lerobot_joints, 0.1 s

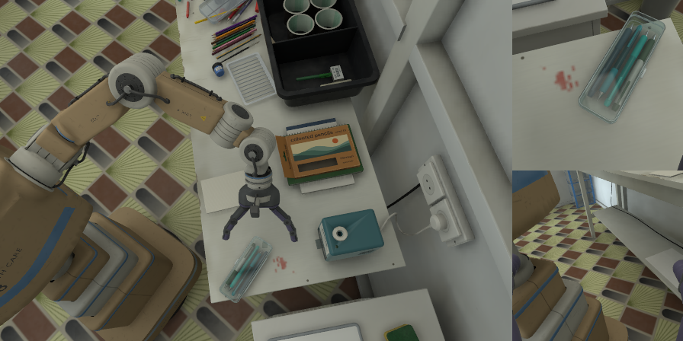R joints 64 32 -53 78 -83 48 122, 342 -79 42, -45 87 -19, 89 41 -21, 126, tips 0 -74 146, 0 74 147. L joints -37 136 6 75 9 54 -169, 531 393 97, 35 -56 -75, -84 -54 0, 126, tips 0 82 142, 0 -81 142. Torso joints 375. Camera 658 298 917, -26 26 -93, 82 57 -7
{"right_j1.pos": 64.5, "right_j2.pos": 32.1, "right_j3.pos": -52.6, "right_j4.pos": 78.0, "right_j5.pos": -83.4, "right_j6.pos": 48.2, "right_j7.pos": 121.7, "right_grip.pos": 100, "right_thumb_x.pos": 0.0, "right_thumb_y.pos": -74.4, "right_thumb_z.pos": 146.1, "right_index_x.pos": 0.0, "right_index_y.pos": 73.6, "right_index_z.pos": 146.7, "left_j1.pos": -37.3, "left_j2.pos": 135.9, "left_j3.pos": 5.5, "left_j4.pos": 74.8, "left_j5.pos": 9.3, "left_j6.pos": 53.7, "left_j7.pos": -169.0, "left_grip.pos": 100, "left_thumb_x.pos": 0.0, "left_thumb_y.pos": 81.9, "left_thumb_z.pos": 141.9, "left_index_x.pos": 0.0, "left_index_y.pos": -81.0, "left_index_z.pos": 141.9, "t1.pos": 374.7}

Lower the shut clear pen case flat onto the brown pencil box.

{"right_j1.pos": 64.5, "right_j2.pos": 32.2, "right_j3.pos": -52.4, "right_j4.pos": 78.2, "right_j5.pos": -83.5, "right_j6.pos": 48.2, "right_j7.pos": 121.9, "right_grip.pos": 100, "right_thumb_x.pos": 0.0, "right_thumb_y.pos": -74.4, "right_thumb_z.pos": 146.1, "right_index_x.pos": 0.0, "right_index_y.pos": 73.6, "right_index_z.pos": 146.8, "left_j1.pos": -43.0, "left_j2.pos": 138.4, "left_j3.pos": 7.9, "left_j4.pos": 68.6, "left_j5.pos": 17.4, "left_j6.pos": 60.6, "left_j7.pos": -168.2, "left_grip.pos": 100, "left_thumb_x.pos": 0.0, "left_thumb_y.pos": 81.8, "left_thumb_z.pos": 142.0, "left_index_x.pos": 0.0, "left_index_y.pos": -81.1, "left_index_z.pos": 141.8, "t1.pos": 373.6}
